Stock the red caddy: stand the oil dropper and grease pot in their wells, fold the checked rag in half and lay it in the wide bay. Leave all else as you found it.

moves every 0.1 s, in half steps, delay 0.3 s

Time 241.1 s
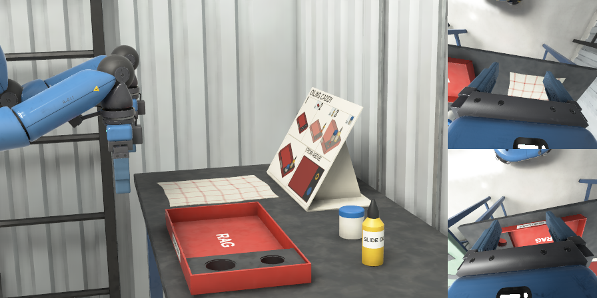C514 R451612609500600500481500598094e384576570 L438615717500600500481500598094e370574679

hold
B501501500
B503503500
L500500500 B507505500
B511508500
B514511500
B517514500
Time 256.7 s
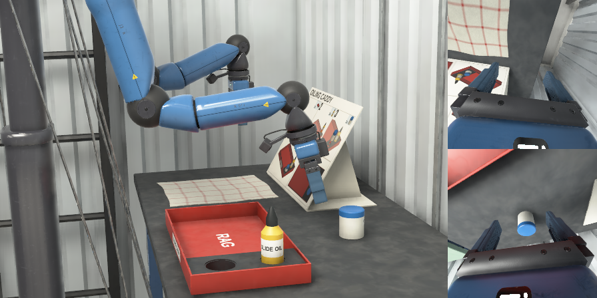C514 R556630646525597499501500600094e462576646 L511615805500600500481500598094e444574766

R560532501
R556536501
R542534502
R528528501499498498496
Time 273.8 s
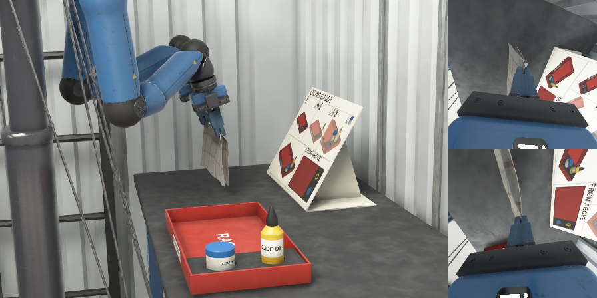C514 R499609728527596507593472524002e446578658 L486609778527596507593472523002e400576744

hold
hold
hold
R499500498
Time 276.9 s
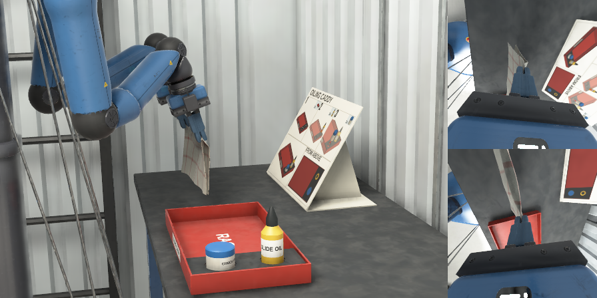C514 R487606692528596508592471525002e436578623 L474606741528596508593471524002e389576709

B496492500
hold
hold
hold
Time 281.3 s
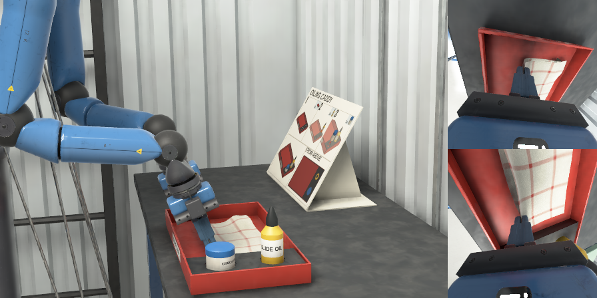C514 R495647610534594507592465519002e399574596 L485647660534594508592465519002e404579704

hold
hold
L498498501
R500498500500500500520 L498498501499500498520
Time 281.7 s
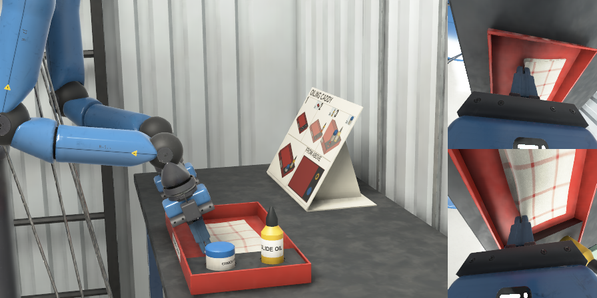C514 R494648610534594507592466519002e397574595 L484648659533594507592466519002e403579705

hold
R500500500 L500500500500500500500
hold
hold
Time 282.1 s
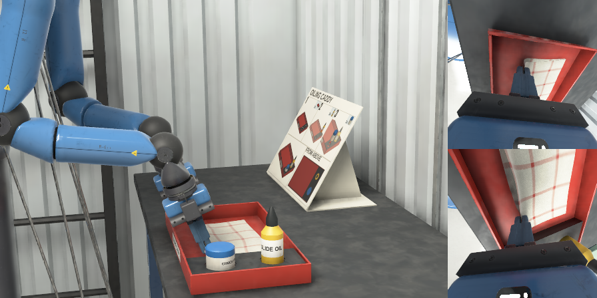C514 R494648610534594507592466519002e397574595 L483648659534594507592465519002e403579705

hold
hold
R498492501 L499492498
R497480499500500500512 L497480499500500500512
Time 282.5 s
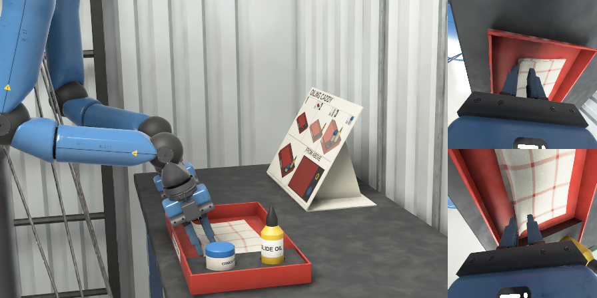C514 R494648610534594507592466519022e397574595 L483648659534594507592466519022e403579705

R495464498 L496464500
R495448498500500500537 L496448500500500500537
R501436502499500503500 L501436502499500503500
R512426505498500505540 L509428504498500505540
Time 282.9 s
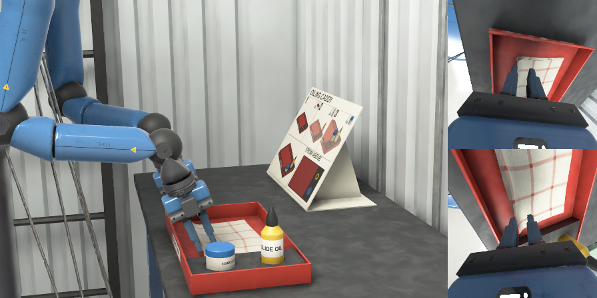C514 R493645609534594507592466519022e396573595 L483645659534594507592466519022e402579705

R520426507498500505540 L519426505498500505540
R524432507498500505536 L523432508500500504539
R522446506 L521444505499500503500
R514462504499500503500 L514462504499500503500
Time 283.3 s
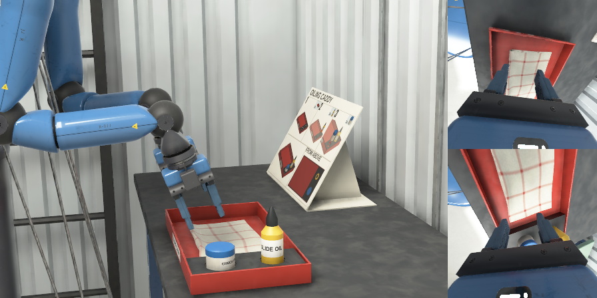C514 R494630610532595507593468519065e396573595 L484630660532595506593468519062e402579706

R505478502 L505480502
L501492502
hold
hold
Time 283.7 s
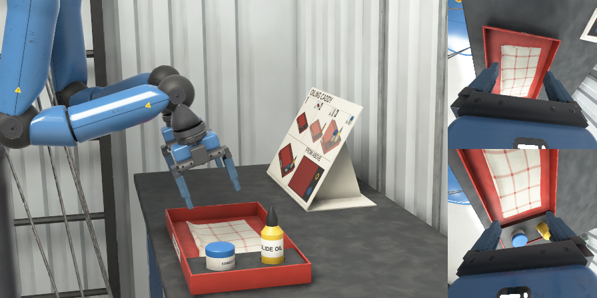C514 R498619611529595506593470519094e402575596 L488619661529595505594470519094e406579703

hold
hold
hold
R503500501
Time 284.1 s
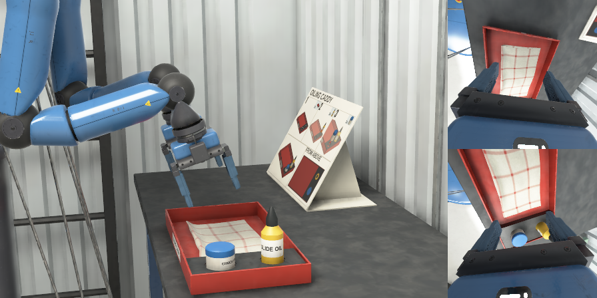C514 R498619611529595506594470519094e403575596 L488619661529595506594470519094e406578703

hold
hold
hold
hold
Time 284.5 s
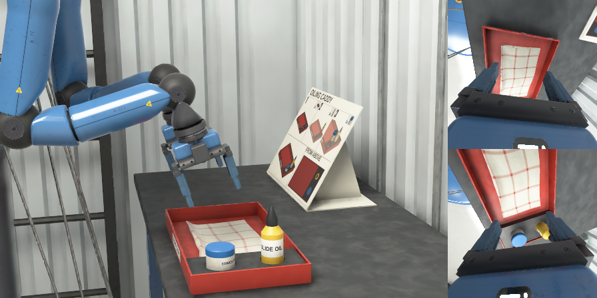C514 R498619611529595506594470519094e403576596 L488619661529595506594470519094e406578703

hold
hold
hold
hold
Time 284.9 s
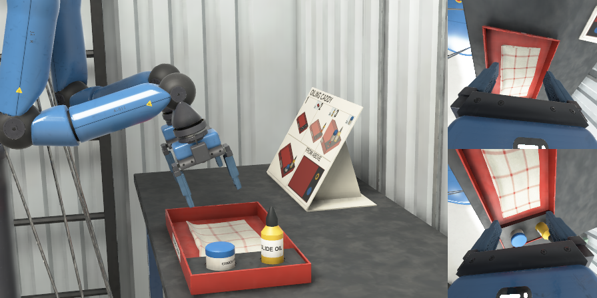C514 R498619611529595506594470519094e403576596 L488619661529595506594470519094e406578703

hold
hold
hold
hold
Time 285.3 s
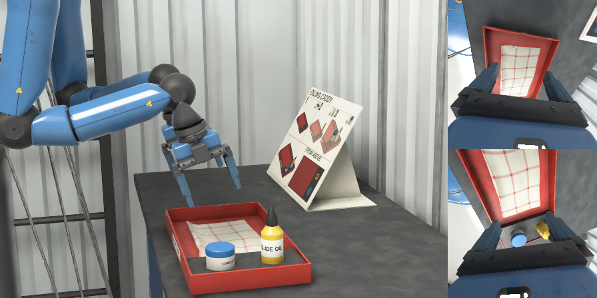C514 R498619611529595506594470519094e403576596 L488619661529595506594470519094e406578703

done
